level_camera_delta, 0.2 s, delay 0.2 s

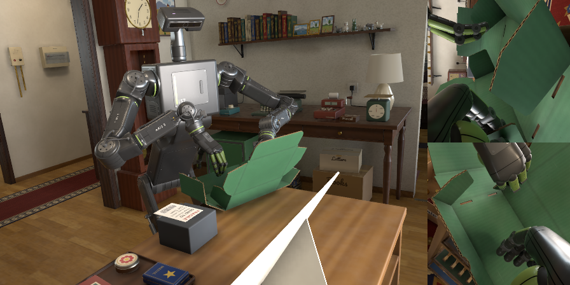R -43 407 1214, -16 98 9, 89 18 -42, 73, tips 15 3 125, 21 91 125, 4 90 125, -12 91 122, -27 93 108. L 159 437 1185, 31 73 -61, 84 8 53, 0, tips 13 -39 124, 21 -51 126, 4 -52 124, -13 -51 122, -28 -49 110. Base. Camera 490, -2 25 97, 100 7 0

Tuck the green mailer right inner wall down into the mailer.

R499539497500497500491t500504500i500494500m500495500r500495500l500495501 L499510503503500502500t514464481i497522489m500505498r502508496l500500500 B500500500
